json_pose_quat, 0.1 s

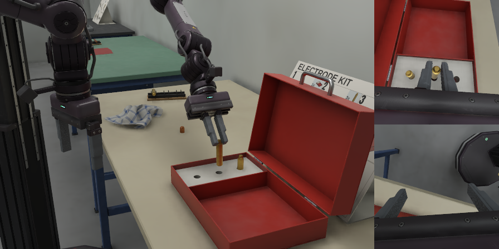R 336 -337 992, 0 0 -100, -87 50 0, 110. L 573 -91 947, 42 -57 -71, -81 -59 0, 15. Base. Camera 747 -990 1333, -26 90 -35, 96 27 -1
{"right": {"position": [0.336, -0.337, 0.992], "rotation": [0.001, -0.502, 0.865, 0.000], "gripper": 0.110}, "left": {"position": [0.573, -0.091, 0.947], "rotation": [0.172, 0.825, -0.418, 0.340], "gripper": 0.015}, "base": [0.000, 0.000, 0.000]}

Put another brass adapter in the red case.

{"left": {"position": [0.573, -0.091, 0.946], "gripper": 0.000}}
